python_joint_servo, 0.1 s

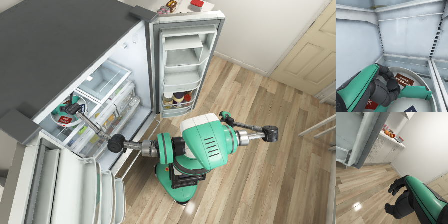R joints 38 99 -85 125 -8 -34 105, 350 -403 137, 18 -3 -98, 97 -17 18, 29, tips 15 25 124, 23 69 125, 7 69 126, -10 40 66, -22 39 60. L joints 63 76 -5 53 33 -75 50, 395 830 545, 53 7 -85, -4 -99 -11, 23, tips 15 -28 124, 23 -67 124, 6 -64 124, -10 -43 56, -22 -42 51. Torso joints 398. Base. Camera -318 283 1615, 47 -11 -87, -16 -99 4
right.servo_j([0.667, 1.729, -1.485, 2.186, -0.136, -0.590, 1.829])
right.gripper.move(0.029)
right.move_thumb(0.015, 0.025, 0.124)
right.move_index(0.023, 0.069, 0.125)
right.move_middle(0.007, 0.069, 0.126)
right.move_ring(-0.010, 0.040, 0.066)
right.move_little(-0.022, 0.039, 0.060)
left.servo_j([1.091, 1.319, -0.086, 0.925, 0.572, -1.311, 0.879])
left.gripper.move(0.023)
left.move_thumb(0.015, -0.028, 0.124)
left.move_index(0.023, -0.067, 0.124)
left.move_middle(0.006, -0.064, 0.124)
left.move_ring(-0.010, -0.043, 0.056)
left.move_little(-0.022, -0.042, 0.051)
torso.move(0.398)
base.move(0.000, 0.000, 0.000)

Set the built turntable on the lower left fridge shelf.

right.servo_j([0.667, 1.731, -1.488, 2.183, -0.143, -0.586, 1.836])
left.servo_j([1.081, 1.326, -0.080, 0.940, 0.578, -1.320, 0.884])
left.gripper.move(0.008)
left.move_thumb(0.019, -0.052, 0.115)
left.move_index(0.022, -0.055, 0.121)
left.move_middle(0.006, -0.053, 0.119)
